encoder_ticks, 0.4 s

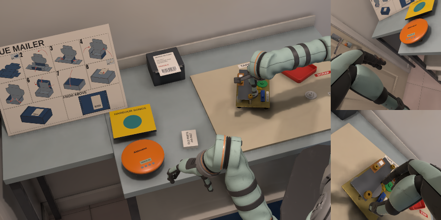R joints 13 58 -26 123 73 -137 155, 371 -384 104, -1 0 -100, 42 -91 0, 27, tips 13 11 105, 13 65 105, 5 37 63. L joints 19 -6 -19 131 43 -146 73, 392 102 194, 0 0 -100, -100 0 0, 81, tips 13 10 103, 18 -89 104, 3 -89 105. Torso joints 329. Base. Camera 83 775 1222, 33 -62 -71, -92 -39 -8
2201,2714,1750,3451,2875,487,3810,27,13,11,105,13,65,105,5,37,63,2259,1982,1832,3539,2533,386,2881,81,13,10,103,18,-89,104,3,-89,105,329,0,0,2048

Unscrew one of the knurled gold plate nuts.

2192,2703,1734,3432,2822,532,3783,14,13,20,105,13,57,105,5,36,63,2259,1983,1832,3538,2533,387,2881,81,13,10,103,18,-89,104,3,-89,105,329,0,0,2048
